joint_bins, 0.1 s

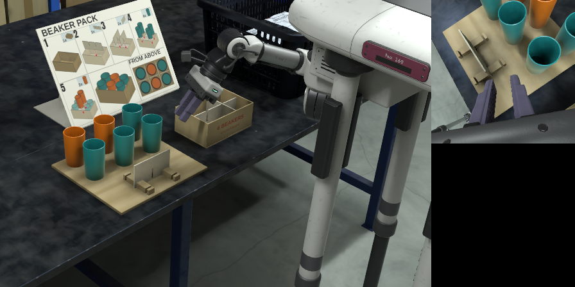R joints 68 73 -79 139 -93 74 -1, 605 116 931, 21 55 -81, 94 -35 1, 21. Torso joints 611. Camera -577 1232 1842, 59 -62 -52, -70 -71 6

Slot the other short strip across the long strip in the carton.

119 129 128 124 133 128 118 59 128
